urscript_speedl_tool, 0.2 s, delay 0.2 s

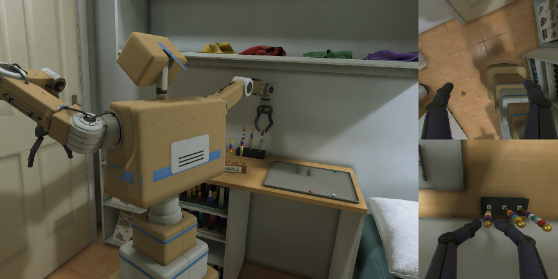R 334 349 1646, 0 100 0, -94 0 35, 23, tips 0 -20 146, 0 20 147. L -592 385 1053, 0 100 0, 61 0 79, 126, tips 0 75 146, 0 -74 147. Base. Camera 521, 1 25 97, 100 -5 0

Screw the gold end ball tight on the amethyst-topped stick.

speedl(in_tool([-0.002, 0.001, 0.001, -0.02, -0.03, -2.03]), a=5) # right
rq_move(209) # right
set_thumb([0.000, 0.000, 0.000]) # right
set_index([0.000, 0.000, 0.000]) # right
speedl(in_tool([0.000, 0.000, 0.000, 0.00, 0.00, 0.00]), a=5) # left
rq_move(0) # left
set_thumb([0.000, 0.000, 0.000]) # left
set_index([0.000, 0.000, 0.000]) # left
set_base([0.000, 0.000, 0.00])
